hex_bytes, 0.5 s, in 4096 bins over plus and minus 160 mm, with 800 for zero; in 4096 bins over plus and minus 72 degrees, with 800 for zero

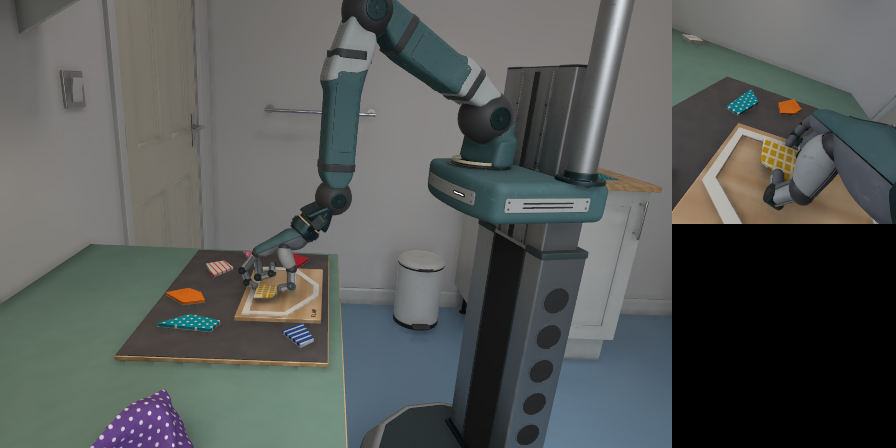R -120 406 831, -5 92 -38, -99 1 17, 25, tips 16 19 107, 17 74 108, 6 45 62. Base. Camera 434, 1 29 96, 100 -5 0

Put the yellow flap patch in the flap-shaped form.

7E880383F800800800E65800800800800800800800800800800800800
